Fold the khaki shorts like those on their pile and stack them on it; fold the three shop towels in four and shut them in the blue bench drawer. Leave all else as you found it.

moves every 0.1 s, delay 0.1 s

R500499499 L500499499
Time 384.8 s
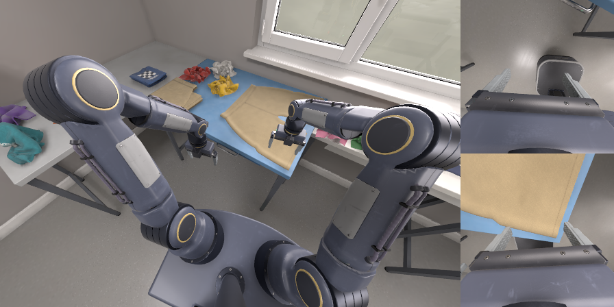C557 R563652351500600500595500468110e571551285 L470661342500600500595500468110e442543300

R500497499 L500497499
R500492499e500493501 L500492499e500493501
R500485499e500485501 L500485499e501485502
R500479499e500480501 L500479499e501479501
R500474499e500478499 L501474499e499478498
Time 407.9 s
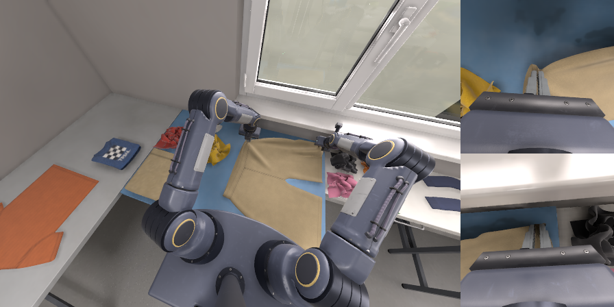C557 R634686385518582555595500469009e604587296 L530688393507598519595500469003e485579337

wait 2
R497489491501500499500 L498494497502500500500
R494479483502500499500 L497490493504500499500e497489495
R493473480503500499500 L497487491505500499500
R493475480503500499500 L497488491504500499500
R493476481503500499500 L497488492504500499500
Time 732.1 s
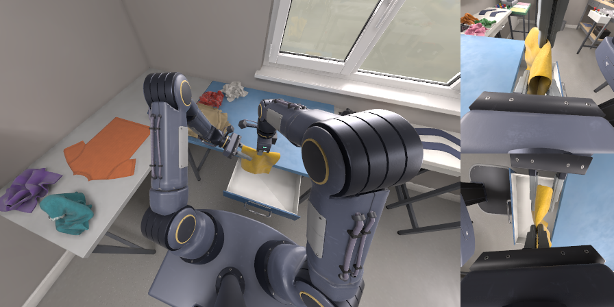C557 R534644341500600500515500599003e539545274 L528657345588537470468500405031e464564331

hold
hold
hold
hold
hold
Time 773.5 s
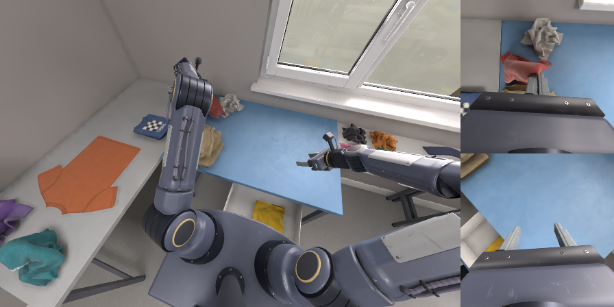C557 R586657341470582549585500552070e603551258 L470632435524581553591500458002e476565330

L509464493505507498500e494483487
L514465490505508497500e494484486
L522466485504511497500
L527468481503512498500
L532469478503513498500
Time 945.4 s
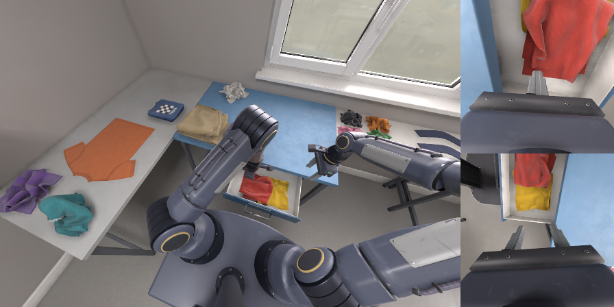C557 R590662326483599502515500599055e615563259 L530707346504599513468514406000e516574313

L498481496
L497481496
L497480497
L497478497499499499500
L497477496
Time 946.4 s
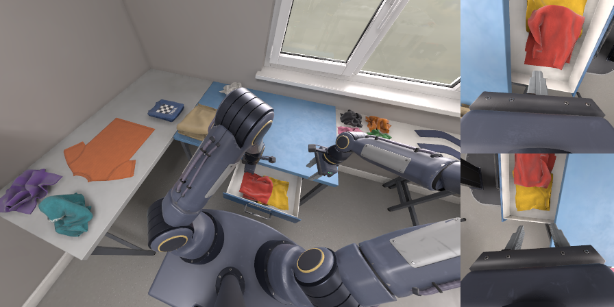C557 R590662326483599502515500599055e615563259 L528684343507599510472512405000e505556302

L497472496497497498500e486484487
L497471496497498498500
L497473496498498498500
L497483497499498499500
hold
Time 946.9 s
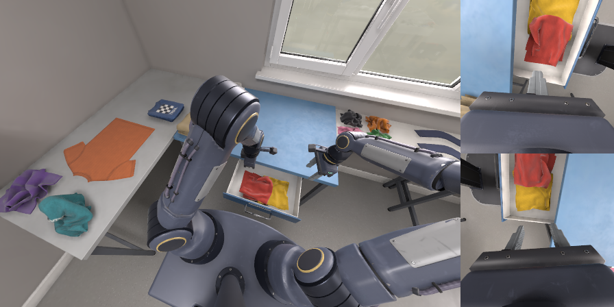C557 R590662326483599502515500599055e615563259 L527669341510599507476509403000e497548296

hold
L500500500
L500503500500500500510
L505519500500502501500
L511535499501504503521
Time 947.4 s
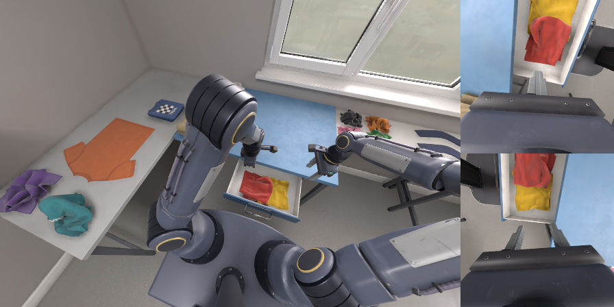C557 R591662326483599502515500599055e615563259 L527670341510599506477509403000e500550298

L513542500501504504500
L513541500501504503529
L511538500501503502500
L509535500502503502511e526529507
L507532501
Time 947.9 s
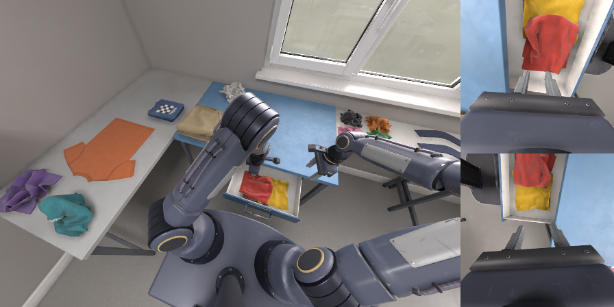C557 R590662326483599502515500599055e615563259 L534692341504600507470508405038e515566304

L506528501501501501500
L504525502
L503522502
L503520503
L503518503
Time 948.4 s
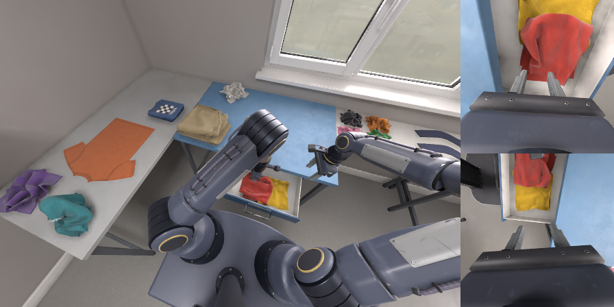C557 R590662326483599502515500599055e615563259 L537707342502600508468509406042e521578309

L502517502
L501516501
L499515501
L499514501
L499514500
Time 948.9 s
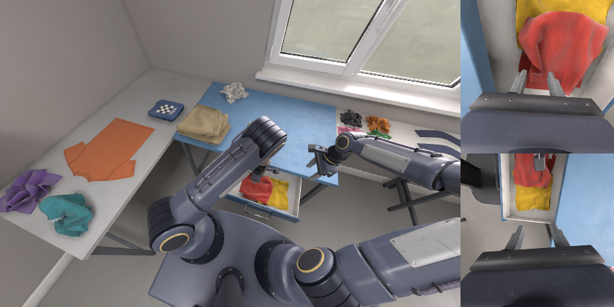C557 R590662326483599502515500599055e615563259 L538716343502600508468509406042e523585312

L500512500
L499512499
L499510499
hold
L499501500
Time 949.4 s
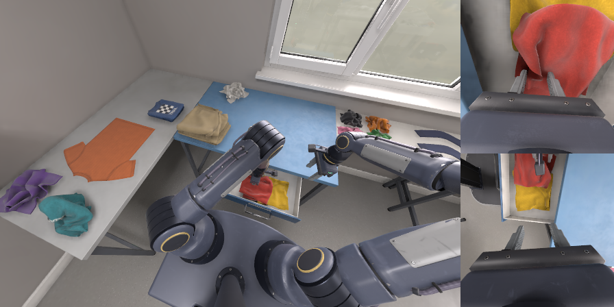C557 R590662326483599502515500599055e615563259 L538722343502600508468509406042e524590314

hold
hold
L499499500500500500491
hold
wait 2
L499500499500500500492
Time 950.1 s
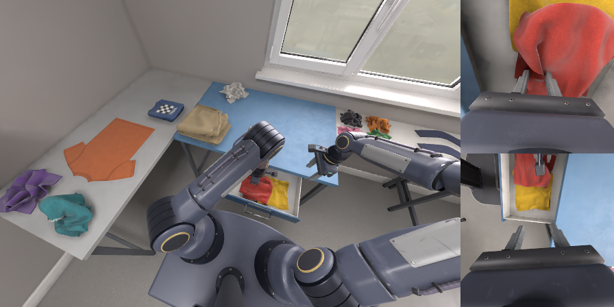C557 R590662326483599502515500599055e615563259 L538722344502600508468509406033e524590314

hold
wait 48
L499499500500500500490
hold
hold
hold
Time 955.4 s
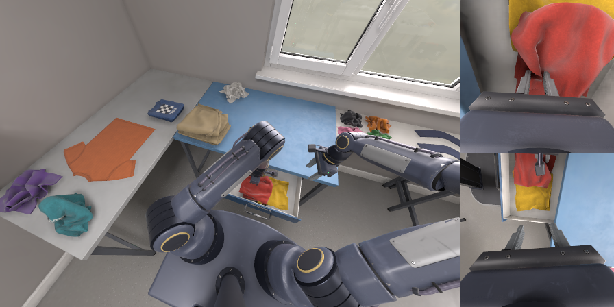C557 R590662326483599502515500599055e615563259 L538723343502600508468508406015e524590314

hold
hold
L499499499500500499494
hold
L499499500500500500497
hold
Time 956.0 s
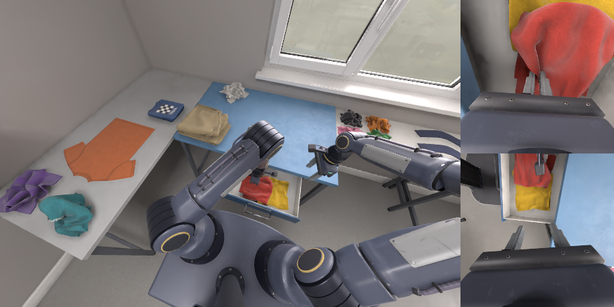C557 R590662326483599502515500599055e615563259 L538722343503600508468509406003e524590314

L500500499500500500507
L499500499
hold
hold
L499499500500500500495
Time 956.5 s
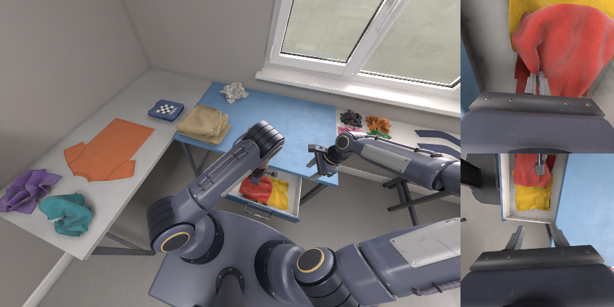C557 R590662326483599502515500599055e615563259 L538723343503600508468508406009e524590314

hold
hold
hold
hold
hold
hold
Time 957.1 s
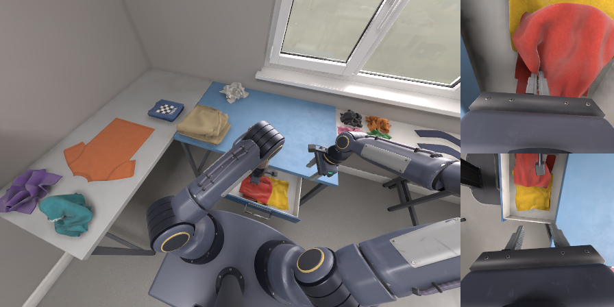C557 R590662326483599502515500599055e615563259 L538722343502600508468508406002e524590314

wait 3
L499494499
L498487498
L497484498
L497483498
L497483498
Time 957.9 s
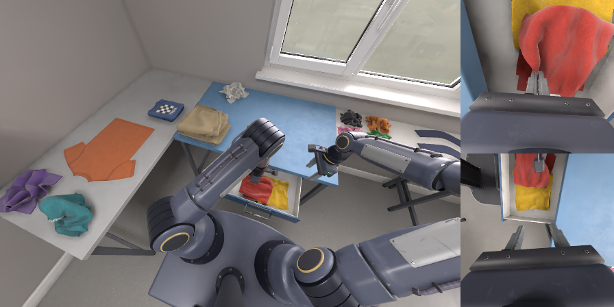C557 R590662326483599502515500599055e615563259 L537717343503600508468508406002e523585313

L497482498
L497482498e498486491
L498480499
L497480498
L497479498
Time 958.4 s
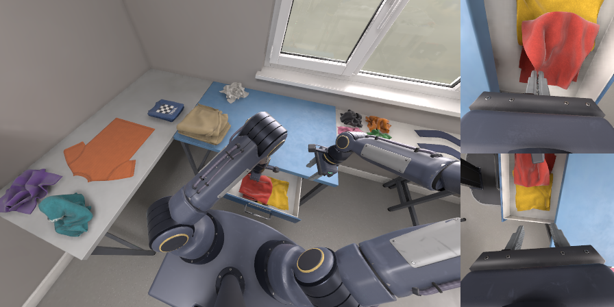C557 R590662326483599502515500599055e615563259 L536706342503600508468508406002e520576309

L496479498
L496478498
L496478498
L497477498
L496475497
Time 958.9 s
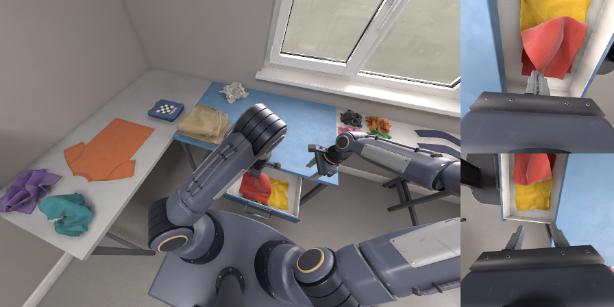C557 R590662326483599502515500599055e615563259 L535696342503600508468508406002e517569305

L495474497
L495473498
L495473497
L495471498e490483484
L495471497
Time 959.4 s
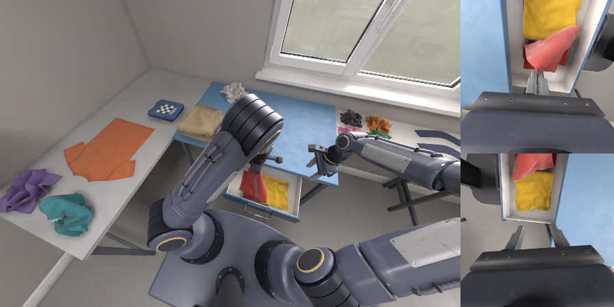C557 R590662326483599502515500599055e615563259 L533681340503600508468509406002e510557297

L495470497
L495470498
L496469499
L496468499
L495469499
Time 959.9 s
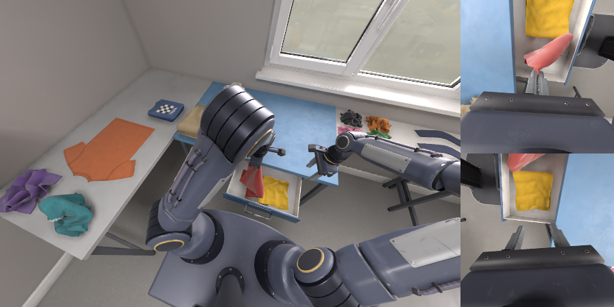C557 R590662326483599502515500599055e615563259 L531664340503600508468508406002e502548289

L496469499e487488486
L496468501e486489487
L496468501500500499500e484490489
L496467502501500499500
L496466502501500499500
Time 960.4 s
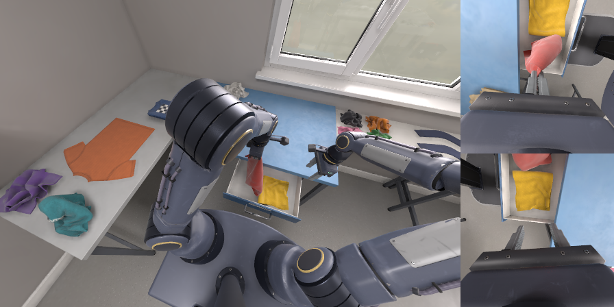C557 R590662326483599502515500599055e615563259 L529647340504600509468509406002e493542282

L496466502501500498500
L496465503501500497500
L496464504501500497500
L497463504502500497500e482493492
L498464504502500497500e484494492
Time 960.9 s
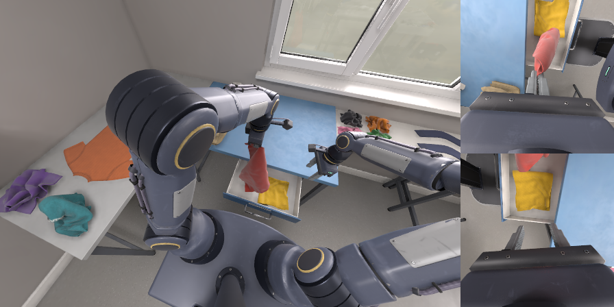C557 R591662326483599502515500599055e615563259 L528628342508599511468513406002e482537278

L498463504502500497500e484495494
L498465504501500497500e485497496
L499465504501500497500e487497497
L500466505502499497500e489498498
L501466505502499496500e491498499
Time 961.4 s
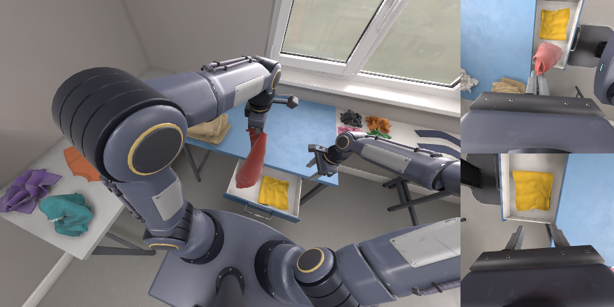C557 R591662326483599502515500599055e615563259 L528609345514598514470518406002e474535275

L502466506502500496500
L502467508502500497500
L502466510502499496500
L503466510502499496500
L503466510502500496500
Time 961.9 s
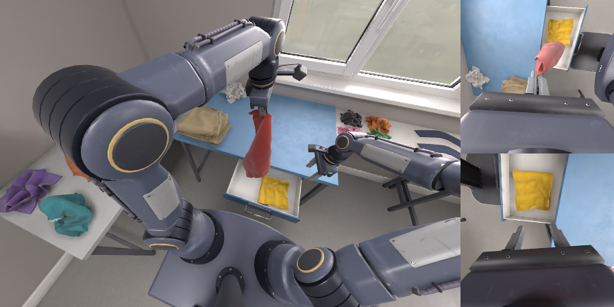C557 R591662326483599502515500599055e615563259 L530591350520596517472523407002e471535276

L503469510502500496500
L501481507
L500493502
hold
hold
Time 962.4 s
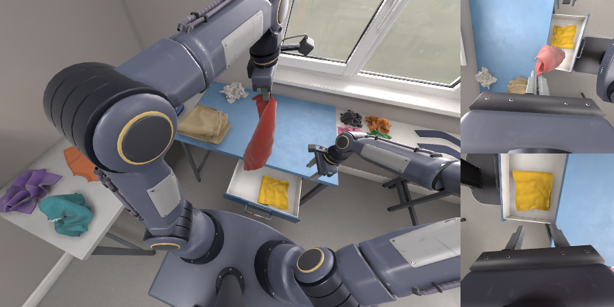C557 R591662326483599502515500599055e615563259 L531583353524595519473525407002e471535278

hold
hold
L498500499
hold
hold
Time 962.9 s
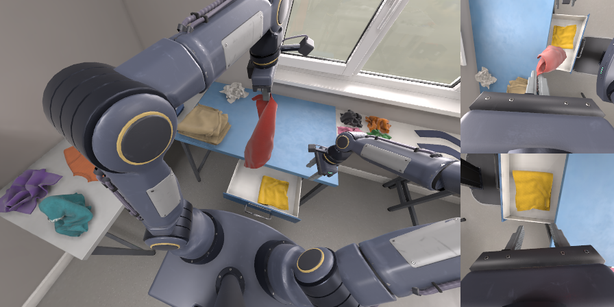C557 R591662326483599502515500599055e615563259 L531583353524595519473525407002e471535278

hold
hold
hold
hold
hold
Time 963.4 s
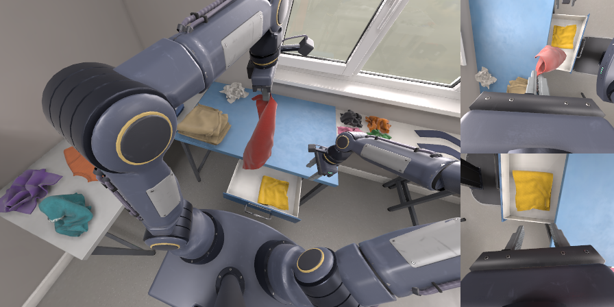C557 R591662326483599502515500599055e615563259 L531583353524595519473525407002e471535278

hold
hold
hold
hold
hold
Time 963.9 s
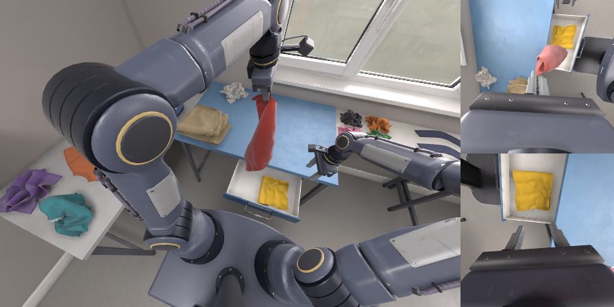C557 R591662326483599502515500599055e615563259 L531583353524595519473525407002e471535278

hold
hold
hold
B504500500
B516502500
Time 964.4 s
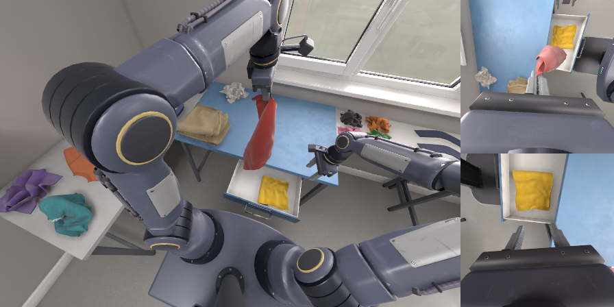C557 R591662326483599503515500599055e615563260 L531583353524595519473525407002e472535279

B531503499
B545505499
B554505499
B557506498
B554505498
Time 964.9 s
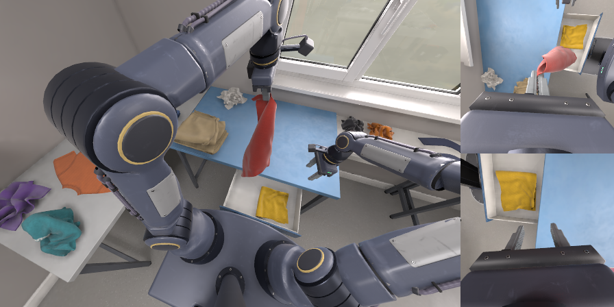C557 R590662326483599502515500599055e615563259 L531583353524595518473525407002e471535278

L498498496 B549505499
B538504499
B524502499
L498498496501500499500
hold
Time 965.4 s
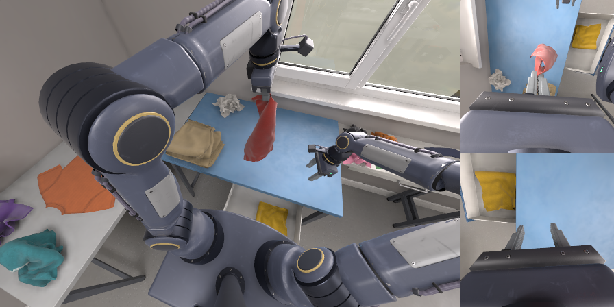C557 R590662325483599502515500599055e615563258 L530583352524595519473525407002e470535276

hold
hold
hold
hold
hold
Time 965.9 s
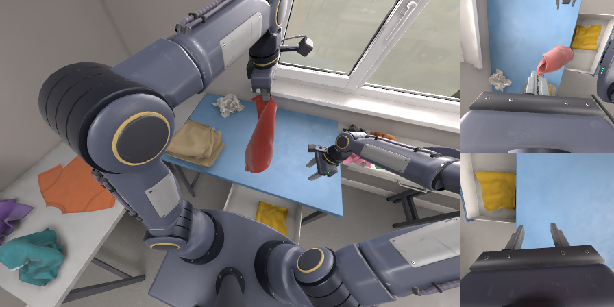C557 R591662326483599502515500599055e615563259 L531583353524595519473525407002e471535278

R499499499
hold
hold
hold
hold
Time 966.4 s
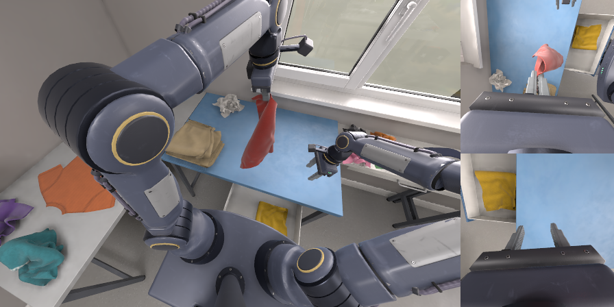C557 R591662326483599502515500599055e615563259 L531583353524595519473526407002e471535278

hold
hold
hold
hold
hold
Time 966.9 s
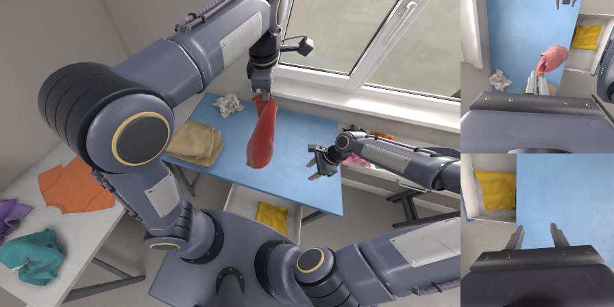C557 R591662326483599502515500599055e615563259 L531583353524595519473526407002e471535278

hold
hold
hold
hold
hold
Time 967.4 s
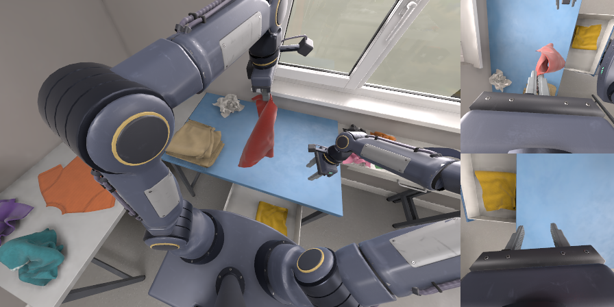C557 R591662326483599502515500599055e615563259 L531583353524595519473526407002e471535278

hold
hold
hold
hold
hold
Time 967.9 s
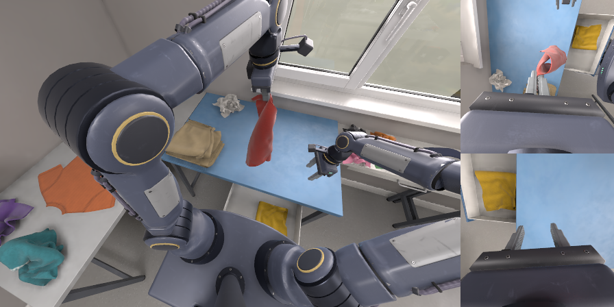C557 R591662326483599502515500599055e615563259 L531583353524595519473526407002e471535278

hold
hold
hold
hold
hold
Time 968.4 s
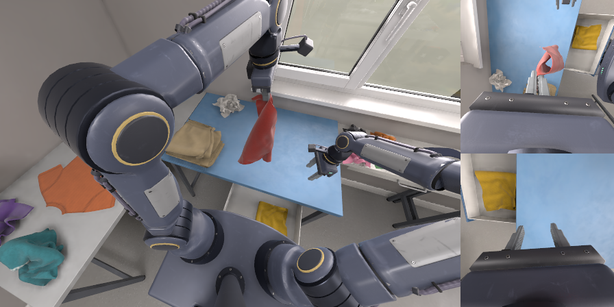C557 R591662326483599502515500599055e615563259 L531583353524595519473526407002e471535278

hold
hold
hold
hold
hold
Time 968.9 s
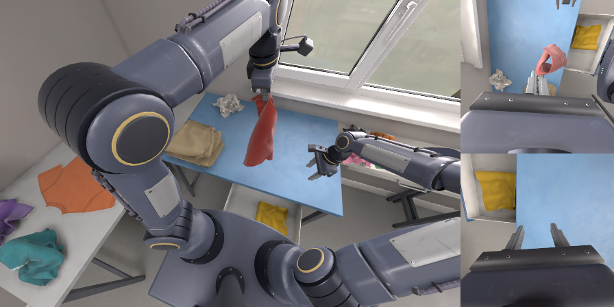C557 R591662326483599502515500599055e615563259 L531583353524595519473526407002e471535278

hold
hold
hold
hold
hold
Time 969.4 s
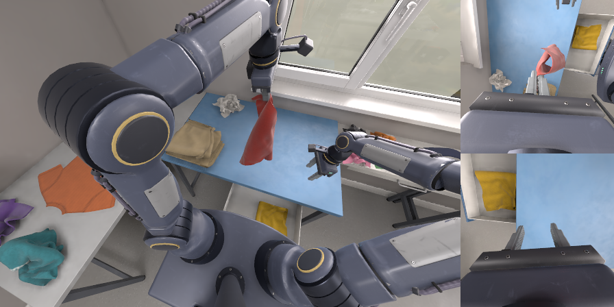C557 R591662326483599502515500599055e615563259 L531583353524595519473526407002e471535278

hold
hold
hold
hold
hold
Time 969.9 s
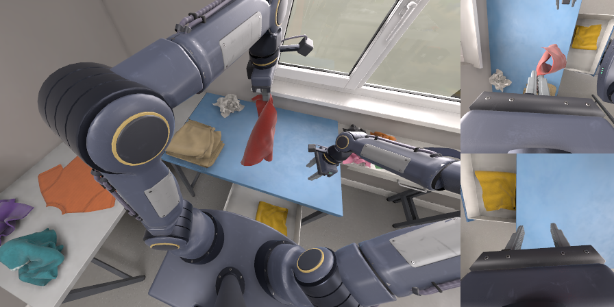C557 R591662326483599502515500599055e615563259 L531583353524595519473526407002e471535278

hold
hold
hold
hold
R499498499500501502500 L499500500499494501500
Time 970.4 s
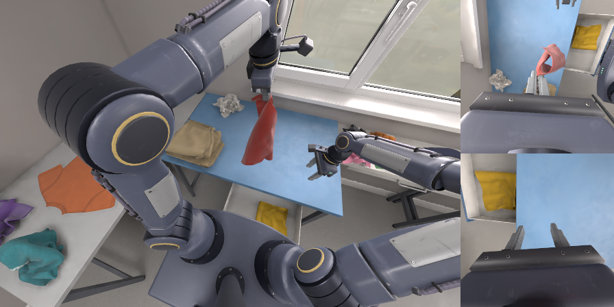C557 R591662326483599502515500599055e615563259 L531583353524595519473526407002e471535278

R499497500501502504500 L498500500498488501500
R499497500501503505500 L499499500498486502500
R498496499501503505500 L498499500499486502500
R498496499501503505500 L498499500498485502500
R498497500501503505500 L498499500498485501500
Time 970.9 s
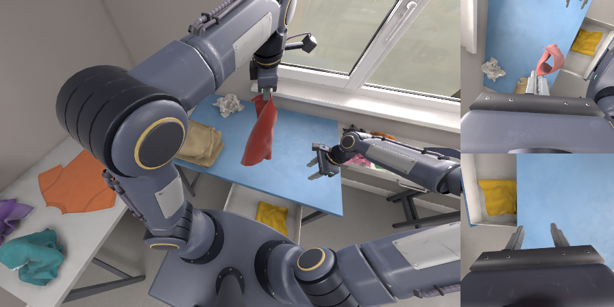C557 R590660326475597505520500598055e617564257 L530583353516596521496522402002e476536277

R498497500501503505500 L499499501498485501500
R498497500502502505500 L499500500498486502500
R498496499502503505500 L498500500498486502500
R498497499501503505503 L498499500497485502500
R498497500501503505500 L498499500497485501500e517505502
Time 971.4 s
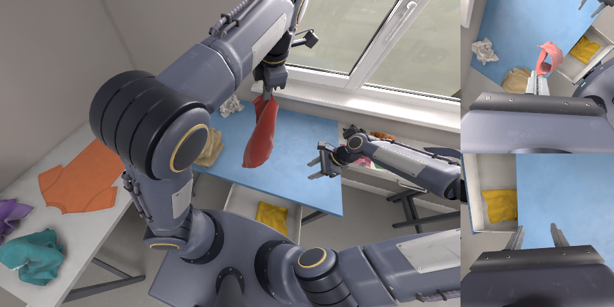C557 R590659326466594509525500597055e619565254 L530583354507598520522518404002e483537277

R499497500502503505500 L498500500497485501500
R499496499502502505500 L499499500498486501500
R498496499501502505500 L498499501498486501500
R497497500501503505500 L498500500497486501500
R498497500502503505500 L498500500497485501500
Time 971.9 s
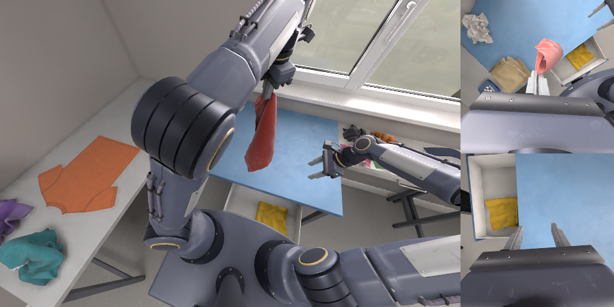C557 R589658327458590513530500595058e621567251 L530583354500599516546514413002e490540279

R498497499502503505500 L498499500497485502500
R498497499502503505500 L498499500497485501500
R498497500502503504500 L499500500497485501500
R498497500501502504500 L498500500497485501500
R497497500501502505500 L498499500498485501500
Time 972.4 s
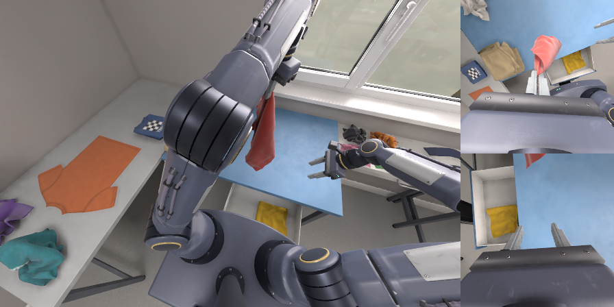C557 R589657327451586518535500594058e623568248 L530583355494599510569511428002e495543283

R498497500502503505500 L498499501498485501500
R498497499502503504500 L499499500497486501500
R498497499502503504500 L498499500497486500500
R498497499502503504500 L498500500497485500500
R497496499502502505500 L498500500497485501500e510509510
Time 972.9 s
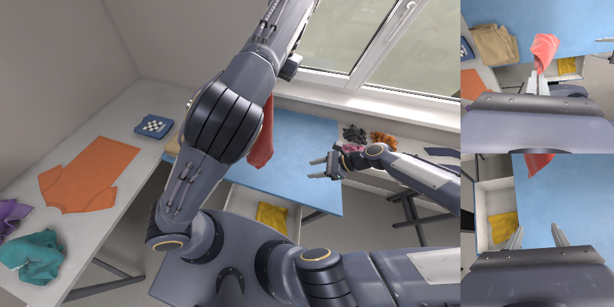C557 R588655327446580524540500592058e625570244 L530583355490600503586510449002e499546288

R498497500502502505500 L499500500497486501500
R498497500502503504500 L499499500497485501500
R498497500502503504500 L498499500497485500500
R497497499502503504500 L498500500497486500500
R498498499502502503500 L498500499497489500500e494501513
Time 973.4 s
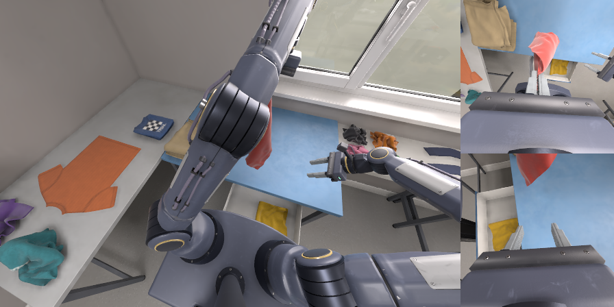C557 R588654327441575529544500590058e626572242 L530583356489599495595509471002e502549292

R498498500501501502500 L499500499498492500500e485497514
R498498500501501502500 L498501500498493500500e478495517
R499498500501501502500 L498500500499493500500e473495522
R499498499501502502500 L498497499500494500500e477497517
R498498499502502503500 L499497498500495499500
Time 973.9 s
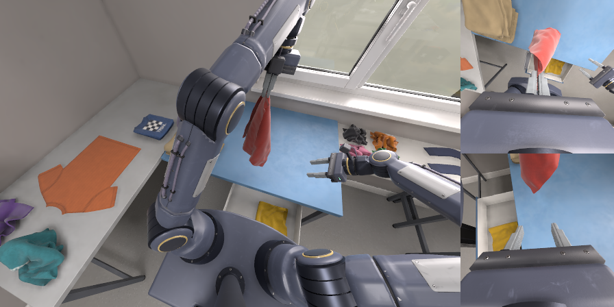C557 R588653327438572532547500588058e628574239 L530583356490599490599509487002e491547301

R498498499502502503500 L500498498500498499500
hold
hold
hold
L498500499
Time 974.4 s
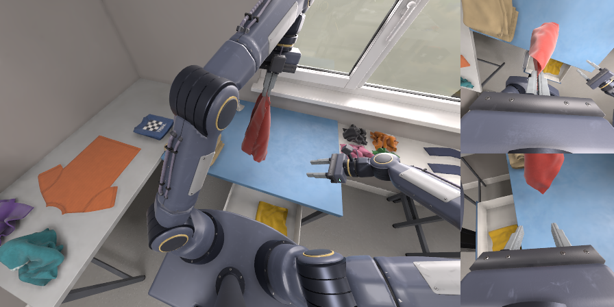C557 R587653327437569535548500588058e628575238 L530583356490599490599508489002e491547302

hold
R498499499
hold
hold
hold
